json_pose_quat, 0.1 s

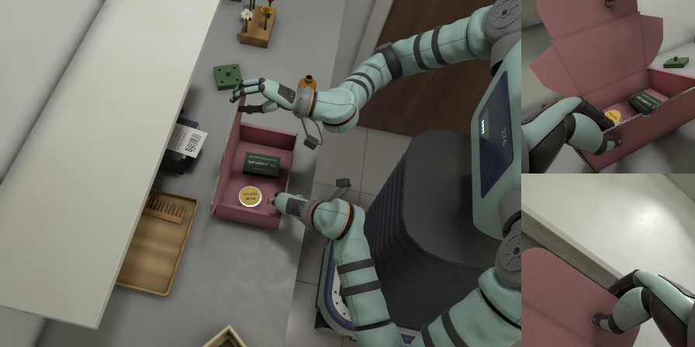R 564 -37 263, 84 15 -51, 53 -14 84, 14, tips 13 25 104, 18 55 106, 3 49 105. L 432 60 63, 12 -45 -88, -99 -5 -11, 3, tips 13 -31 105, 18 -46 106, 4 -48 105. Base. Camera 444 496 982, 5 -47 -88, -98 -21 5
{"right": {"position": [0.564, -0.037, 0.263], "rotation": [0.270, 0.631, 0.599, 0.412], "gripper": 0.014, "thumb": [0.013, 0.025, 0.104], "index": [0.018, 0.055, 0.106], "middle": [0.003, 0.049, 0.105]}, "left": {"position": [0.432, 0.060, 0.063], "rotation": [0.124, 0.696, -0.677, 0.206], "gripper": 0.003, "thumb": [0.013, -0.031, 0.105], "index": [0.018, -0.046, 0.106], "middle": [0.004, -0.048, 0.105]}, "base": [0.000, 0.000, 0.000]}

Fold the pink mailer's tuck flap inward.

{"right": {"position": [0.556, -0.039, 0.259], "rotation": [0.295, 0.602, 0.596, 0.441], "gripper": 0.013, "thumb": [0.013, 0.027, 0.103], "index": [0.018, 0.052, 0.105], "middle": [0.003, 0.046, 0.105]}, "left": {"gripper": 0.000, "thumb": [0.013, -0.035, 0.105], "index": [0.018, -0.046, 0.105], "middle": [0.004, -0.043, 0.105]}}
